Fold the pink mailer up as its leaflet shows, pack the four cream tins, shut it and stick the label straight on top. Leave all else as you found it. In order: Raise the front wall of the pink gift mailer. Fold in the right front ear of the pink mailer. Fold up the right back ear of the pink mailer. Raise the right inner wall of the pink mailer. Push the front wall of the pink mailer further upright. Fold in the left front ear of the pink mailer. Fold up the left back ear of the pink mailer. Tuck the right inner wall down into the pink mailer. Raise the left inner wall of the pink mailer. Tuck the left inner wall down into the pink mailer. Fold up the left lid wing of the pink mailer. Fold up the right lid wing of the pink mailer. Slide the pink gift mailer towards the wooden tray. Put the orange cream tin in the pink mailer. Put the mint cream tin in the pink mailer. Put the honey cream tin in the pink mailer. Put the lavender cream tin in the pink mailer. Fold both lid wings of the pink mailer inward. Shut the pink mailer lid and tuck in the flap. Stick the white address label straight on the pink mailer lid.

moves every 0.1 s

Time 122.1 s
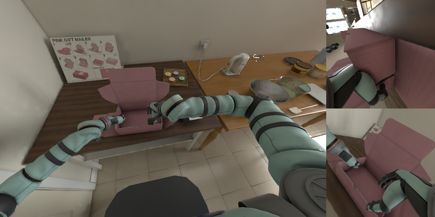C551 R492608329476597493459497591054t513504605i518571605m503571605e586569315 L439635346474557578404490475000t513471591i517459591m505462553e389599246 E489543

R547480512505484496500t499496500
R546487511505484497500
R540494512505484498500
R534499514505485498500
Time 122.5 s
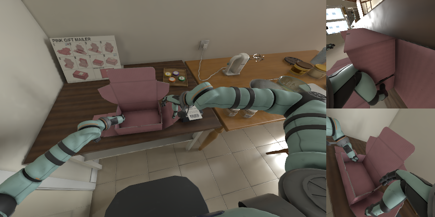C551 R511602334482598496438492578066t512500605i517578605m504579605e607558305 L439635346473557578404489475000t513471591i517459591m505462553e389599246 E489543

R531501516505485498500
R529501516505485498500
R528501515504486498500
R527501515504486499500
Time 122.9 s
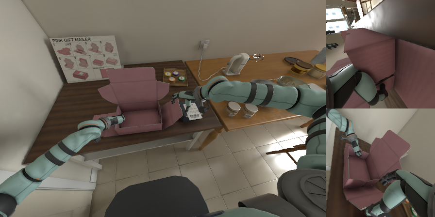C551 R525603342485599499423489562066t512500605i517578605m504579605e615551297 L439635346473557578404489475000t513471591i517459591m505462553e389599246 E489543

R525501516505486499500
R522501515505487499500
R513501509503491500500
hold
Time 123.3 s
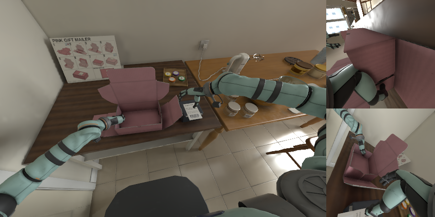C551 R534604348484599502413485547066t512500605i517578605m504579605e618549294 L439635346473557578404489475000t513471591i517459591m505462553e389599246 E489543

hold
hold
hold
hold
R498499499
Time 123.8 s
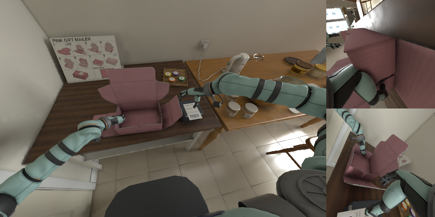C551 R534604348485599502413485546066t512500605i517578605m504579605e618549294 L439635346473557578404489475000t513471591i517459591m505462553e389599246 E489543

hold
hold
hold
R507507498497504496500
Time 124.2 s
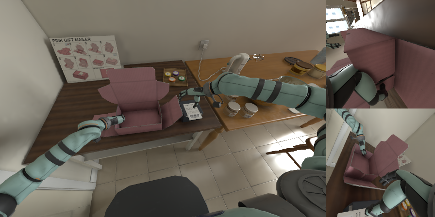C551 R534604347485599501413486547066t512500605i517578605m504579605e618549294 L439635346473557578404489475000t513471591i517459591m505462553e389600246 E489543

R514514496493508493500
R513515495493508494500
R509514495494507495500
R506513496494507496500
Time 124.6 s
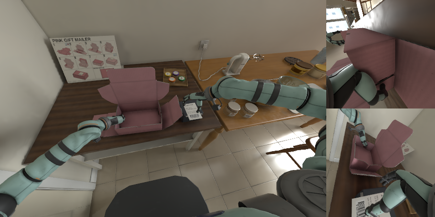C551 R540612345493599492419499558066t512500605i517578605m504579605e619549293 L439635346473557578404489475000t513471591i517459591m505462553e389599246 E489543

R502511497495506498500
R498510498497504500500
R494510498498503501500
R489508498498502501500
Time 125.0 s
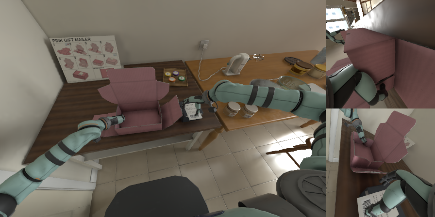C551 R539617344493599488422502563066t512500605i517578605m504579605e618551294 L439635346473557578404489475000t513471591i517459591m505462553e389599246 E489543

R483504497499501502500
R471494495504500507500
R461485493508499512500
R465486493507497512500
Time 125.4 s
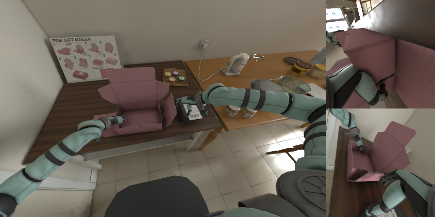C551 R526614342481598494422489562066t512500605i517578605m504579605e615556297 L439635346473557578404489475000t513471591i517459591m505462553e389600246 E489543

R473491495506497510500
R478496497505497509500
R478499497505495508500
R472501496507493506500i501500500
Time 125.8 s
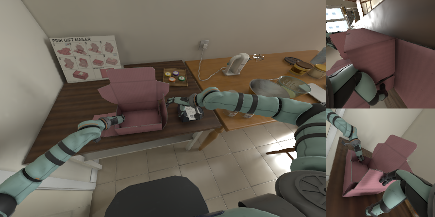C551 R515613341469595500421474555066t512500605i517578605m504579605e613561298 L439635346473557578404489475000t513471591i517459591m505462553e389599246 E489543

R466502496509492504500
R468503497509493503500
R474504498508494502500
R481506498508495500500i500501500
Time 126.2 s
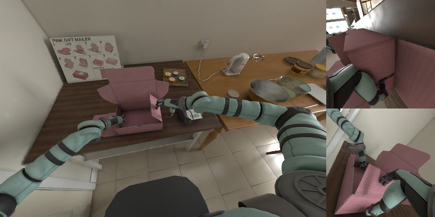C551 R503614341465593509417464543065t512500605i518577605m504579605e606571302 L439635346473557578404489475000t513471591i517459591m505462553e389599246 E489543

R487508498507496499500i500502500
R488510500506496498500i501503500
R486511502506496497500i501503500
R485512502507496496500i501503500
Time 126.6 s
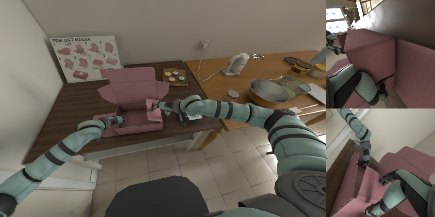C551 R497619341467593516413463534066t512500605i518579605m504579605e601576304 L439635346473557578404489475000t513471591i517459591m505462553e389600246 E489543

R485512500507496495500t500502500i500499500m500497500
R491511499506496493500t500504500i500496500m500495500
R497511499506496491500m500495500
R499510500507495490500t501499500i500495500m500495500
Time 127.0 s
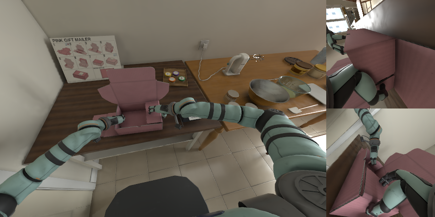C551 R495625342476594524408470525062t512502605i518577605m503576605e597579306 L439635346473557578404489475000t513471591i517459591m505462553e389600246 E489543

R499509501506494490500i500495500m500495500
R499508505506494490500i500495500m500495500
R499508509507494490500i500495500m500495500
R499507509508494491500t500504500i500498500m500499500
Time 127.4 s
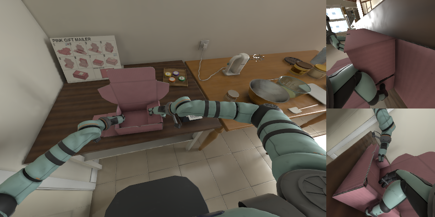C551 R495628345487594532402482513059t513500605i518572605m503571605e593576309 L439635346473557578404489475000t513471591i517459591m505462553e389600246 E489543

R500507507508494492500t500508500i500497500m500499500
R501507503509494493500t500509500i500496500m500499500
R502507499509494493500t500507500i500495500m500497500
R503506497509494494500t500506500i500494500m500496500
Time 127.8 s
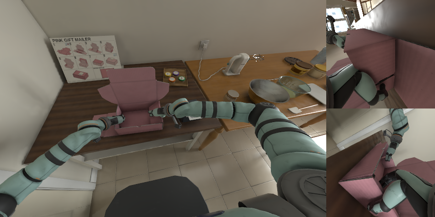C551 R496631346493590543400491502049t513508605i518570605m503569605e591576311 L439635346473557578404489475000t513471591i517459591m505462553e389600246 E489543

R503505497508495494500t500505500i500494500m500495500e499500500
R503505498507495495500t500505500i500493500m500496500e499499501
R502504498506496496500t500505500i500493500m500496500
R503503498505497497500t500504500i500493500m500496500
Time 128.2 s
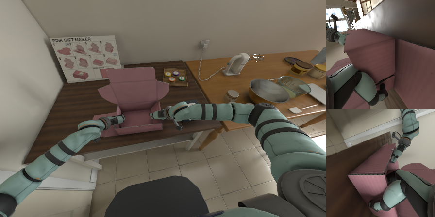C551 R497634345496585552400498495038t513514605i517565605m504564605e591577310 L439635346473557578404489475000t513471591i517459591m505462553e389599246 E489543

R503502498504497497500t500504499i500493499m500496499
Rt500504499i500492499m500496500
Rt500504499m500496500
Ri500493499
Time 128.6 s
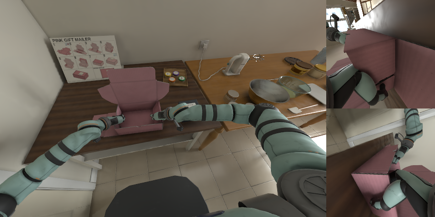C551 R497634345496584554400500492030t513518604i517562605m504560605e591577310 L439635346473557578404489475000t513471591i517459591m505462553e389599246 E489543

Rt500503500i500493499m500497500
Rm500497499
Rt500503500i500494499
Rt500504499i500493499m500497499
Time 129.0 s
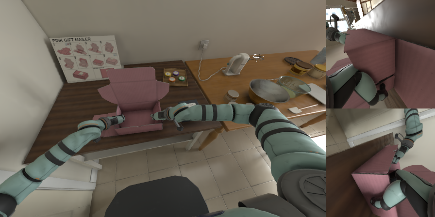C551 R498634345496584554400500492027t513519604i517560605m504558604e591577310 L439635346473557578404489475000t513471591i517459591m505462553e389599246 E489543

Rt501505499i500493499m500497500
Rt501506499i500493499m500497500
Rt501507499i500493499m500497500
Rt501509498i500492498m500496499
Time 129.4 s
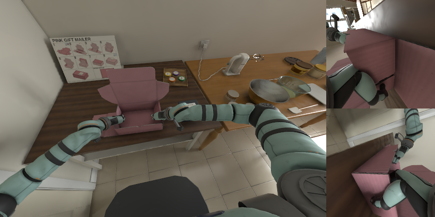C551 R498634345496584554400500492022t513521604i517556605m504555605e591577310 L439635346473557578404489475000t513471591i517459591m505462553e389599246 E489543

Rt501510498i500492498m500496499
Rt501512497i500492498m500496499
Rt501512497i500492498
R500499501t501514497i500491498m500496499
R503500502t501515496i500490497
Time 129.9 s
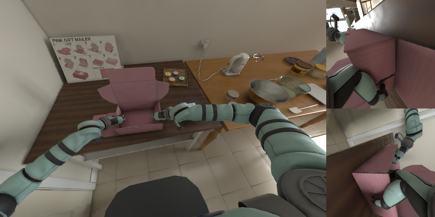C551 R498634346496584554400500492019t513523604i518555605m503554604e591577310 L439635346473557578404489475000t513471591i517459591m505462553e389600246 E489543

R504501503t501516496i499489497m500495499
R504502503t501516495i499487496m500493498
R503503503t501516495i499486496
R503505503t501517495i499485495m500491497
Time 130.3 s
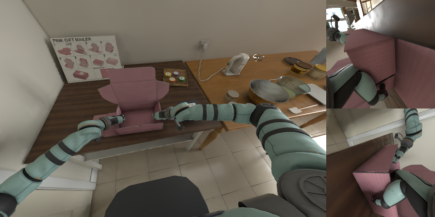C551 R498634346495584554400500492018t513524604i518555605m503554605e592576310 L439635346473557578404489475000t513471591i517459591m505462553e389600247 E489543

R503507502t502518494i499484495
R503509503t502519494
R503509503t503520493i500483494m501490497
Rt503521492m501491497
Rt503522492i500482494
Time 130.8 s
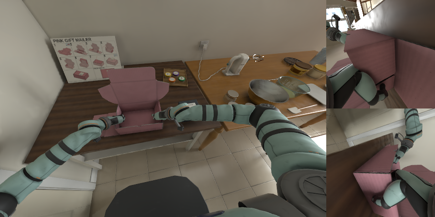C551 R498635347495584555400499492018t512524604i517555605m503554605e592577311 L439635347473557578404489475000t513471591i517459591m505462553e389600248 E489543

hold
Rt504523491i500481493m501490497
Rt504525490i500480493
Rt504526489i500480492m501489496
R503507503t504527489i499479492
R503506503t504528488m501488496
Rt504528487i499478491
R503505503t505529486i500477490m501488495
R503504503
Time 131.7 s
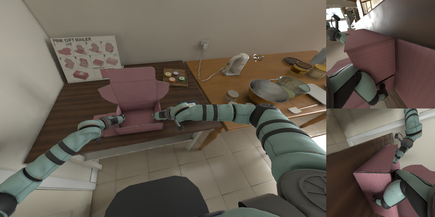C551 R498635347495584554400499492017t512525603i517555605m503554605e592577311 L439635347473557578404489475000t513471591i517459591m505462553e389600247 E489543

Rt505531486i499476490m501487495
Rt505531485
Rt505532484i500475489m501486494
R503504502
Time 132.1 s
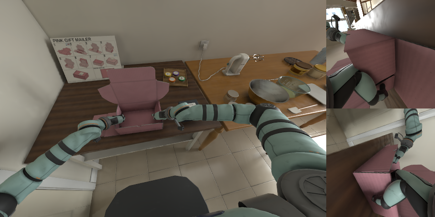C551 R498635346495584554400499492017t512525603i517554605m503554605e592577311 L439635346473557578404489475000t513471591i517459591m505462553e389600247 E489543

hold
hold
hold
R501504502t504527487i501482492m501492497
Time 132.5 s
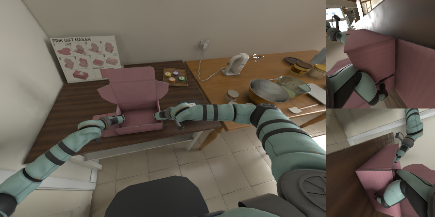C551 R499635347496584554400500492004t512531601i516547603m503548602e592577310 L439635346473557578404489475000t513471591i517459591m505462553e389599247 E489543

R499504501t503523489i501485494m501492498
R499505500t503521491i501486495m501493499
R499506501
Rt505520492i503487495
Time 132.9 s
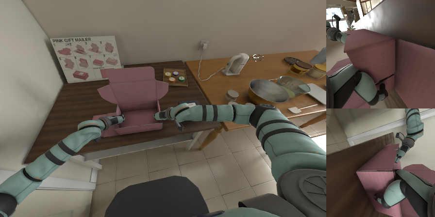C551 R499636347496584555400500492004t510530602i515546604m504548604e591577310 L439635346473557578404489475000t513471591i517459591m505462553e389600247 E489543

Ri502488495
hold
Ri500489495
R500506501t504516494i500491496m500495498
R500510501t504512496i500494498m499497499
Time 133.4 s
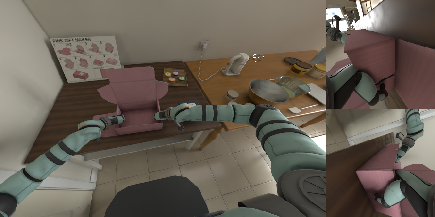C551 R499636347496584555400500492004t511530602i518546604m504548604e591577310 L439635347473557578404489475000t513471591i517459591m505462553e389600247 E489543

R500514501t503509498i500497499m499498499
R500513501t504506499i500498500m500499500
R501512500t503505499i500498499
R501514501t503504499
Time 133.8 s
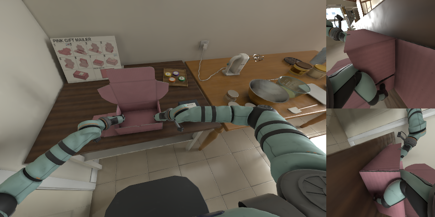C551 R499639347496584553400500493006t511528603i518546604m504548604e591579310 L439635347473557578404489475000t513471591i517459591m505462553e389600247 E489543

R501514501t503504499i500499499m500499500
R502515501t503504499m500501500
R502516502t503504499i500501500m500501500
Rt503504499
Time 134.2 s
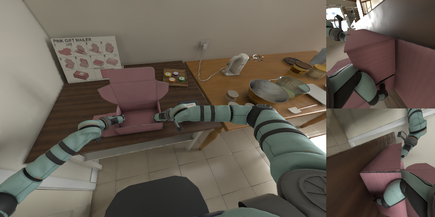C551 R499639347497586551400501493008t510527603i518546603m504548604e590578311 L439635347473557578404489475000t513471591i517459591m505462553e389600248 E489543

Rt503504499
R502513503
R502510503t503504499
R502506503
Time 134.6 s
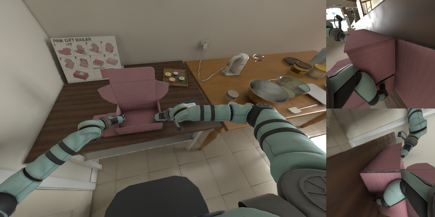C551 R499639347498586551400501493008t511527603i517547603m504548604e590577311 L439635347473557578404489475000t513471591i517459591m505462553e389599248 E489543

R502503502
R502503502
Rm500499500
hold
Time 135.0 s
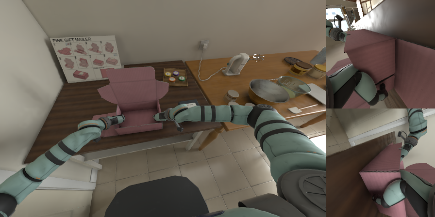C551 R499639347497585553400501493008t513527603i518547603m504548604e591578310 L439635346473557578404489475000t513471591i517459591m505462553e389600247 E489543

hold
L499503501502500500500t502491495i501507495
R501505502 L499503501503501499500t500499500i500501500
R501506502 L499502500503501498500t500501500i500499500
R501507502502498501500 L499500499502500498500t500501500i499498501
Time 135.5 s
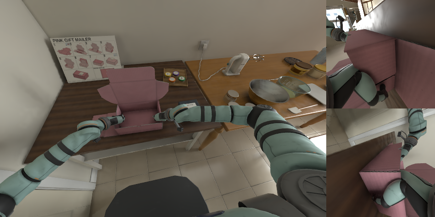C551 R499639347497585553400501493008t513527603i518547603m504548604e591578310 L439635346475557578403492475000t513472591i517459591m505462553e389599247 E489543

R501508503 L499496498500499497500t501502500i500497501
R501509503 L499490498498499495500t501502500i500497501
R501510503 L499484498494498494500t501508499i499488500m500501503
L499480497490497493500t500512499i498483499m500500505
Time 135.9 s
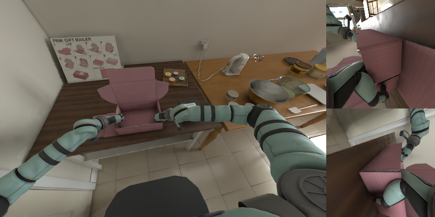C551 R498639347496585553400501492008t513526603i518547603m504547604e590578311 L438631345477563575404497473004t514475591i516455592m505462553e386596247 E489543

L499479497486497492500t499514500i497480499m500500505
L499479497484498491500t499512502i497484500m500500505
L498484498485498491500t499507500i498490500m500501504
L496490498485498491500t499502499m500501504
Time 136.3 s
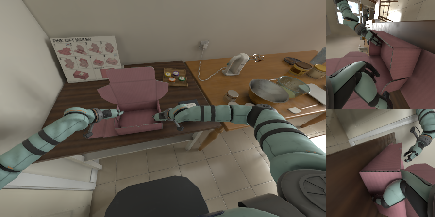C551 R498639347496585553400501492008t513526603i518547603m504547604e590578311 L438623343484580558405503470029t513490592i513434591m505463560e381586253 E489543

R501510503 L491495497485499491500e493484506
L484499496485500492500t500499499e493486502
L474501496485500492500
L467502495485500492500t501500500
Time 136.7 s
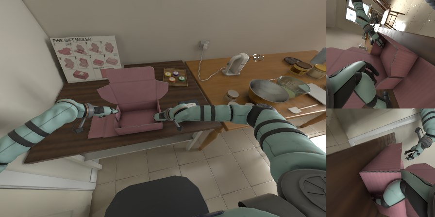C551 R498639347496585553400501492008t513526603i518547603m504547604e590578311 L431623340494592539406508467029t512489591i513432591m505464562e378579254 E489543

L463503494487500492500
L462504495489499492500
L466505500492498492500
L470508505495497492500
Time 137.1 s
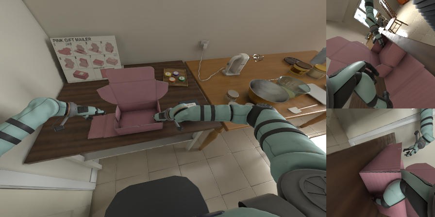C551 R498639347496585552400501491008t513526603i518547603m504547604e590578311 L415625338506597523408514465029t513490591i513432591m505464562e376577252 E489543

L474511508496496493500
L478513508497497494500
L482515504498498495500
L487519499497500497500
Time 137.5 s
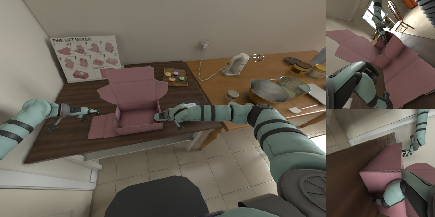C551 R498639347496585552400501491008t513526603i518547603m504547604e590578311 L405631340515597519411522460029t513490591i513432591m505464562e379581254 E489543

L491522496497502498500
L495521494498502499500
L498513496
hold
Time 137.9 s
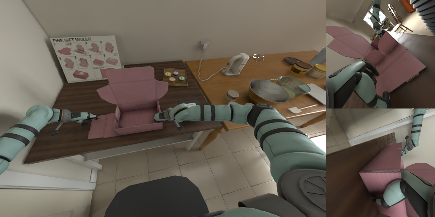C551 R499639347496585552400501491008t513526603i518547603m504547604e590578311 L402639338518597516411523461029t513490591i513432591m505464562e382585255 E489543

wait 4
L501499501
hold
hold
L501500501
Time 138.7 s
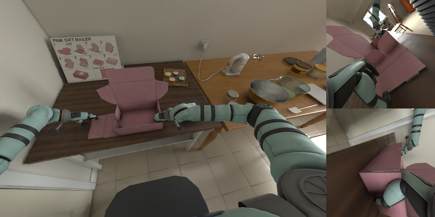C551 R498639347496585552400501491008t513526603i518547603m504547604e590578311 L402639338518597516411523461029t513490591i513432591m505464562e382585255 E489543

Le504505501
L501499501e508512500
Le510515500
Le509514500
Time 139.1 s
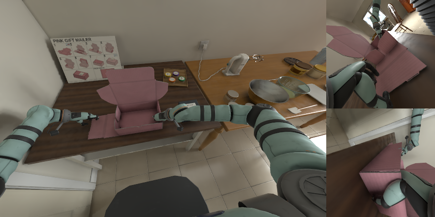C551 R498639347496585552400501491008t513526603i518547603m504547604e590578311 L402639338518597516411523461029t513490591i513432591m505464562e385589255 E489543

hold
hold
hold
L501506498499499500500
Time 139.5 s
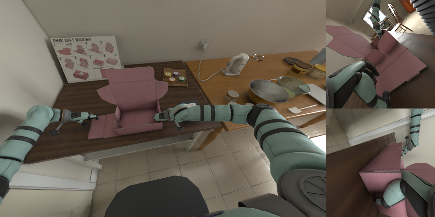C551 R498639347496585552400501491008t513526603i518547603m504547604e590578311 L402639338518597516411523461029t513490591i513432591m505464562e386591255 E489543

L502512495
L502511496499499500500
L502507498
L503503499
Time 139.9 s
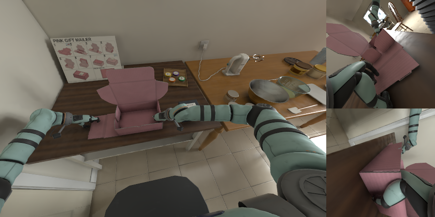C551 R498639347496585552400501491008t513526603i518547603m504547604e590578311 L403643337518597515411522460029t512489591i513432591m505464562e386593254 E489543

L505503500
L507502501500499500500
L507502501
L505502501
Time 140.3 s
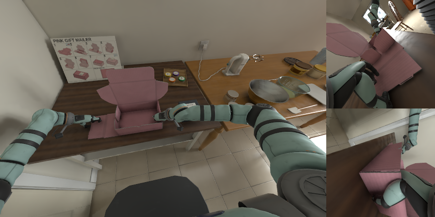C551 R498639347496585552400501491008t512526603i518547603m504547604e590578311 L405643337517597515411522459029t512490591i513432591m505464562e386593253 E489543

L504502501
L504502501t502500500
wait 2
Lt503499500
hold
Lt503498500
L504501501500500498500
